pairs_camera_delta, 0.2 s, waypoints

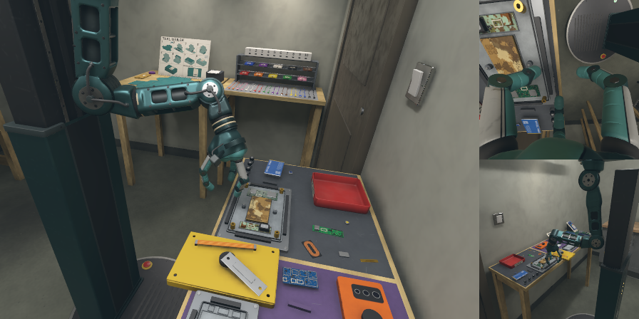R -36 68 715, -6 88 47, -69 -38 62, 66, tips 0 -42 153, 35 20 152, -36 21 152. Base. Camera 1305, 6 -88 -48

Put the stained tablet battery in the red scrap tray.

position x=+0 y=+2 z=+7 rotation rx=+0.3 ry=-1.8 rz=-1.0 grip=+1 thumb thumb_x=+0 thumb_y=-1 thumb_z=+0 index index_x=+1 index_y=+1 index_z=+0 middle middle_x=-1 middle_y=+1 middle_z=+0 | base forward=+0 left=+0 turn_left=+0.0
